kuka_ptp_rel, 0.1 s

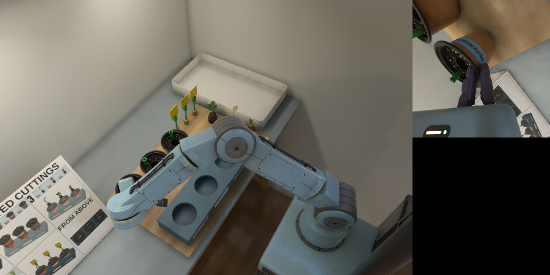R joints -20 47 36 82 -90 87 0, 592 311 894, 43 -38 -82, -64 52 -57, 8. Torso joints 412. Base. Camera 114 556 1797, 37 -50 -78, -83 -55 -4

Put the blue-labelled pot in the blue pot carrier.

PTP_REL {A1 -0.60, A2 -1.07, A3 -0.36, A4 -0.40, A5 0.49, A6 1.37, A7 -0.99}
GRIP(0.3)
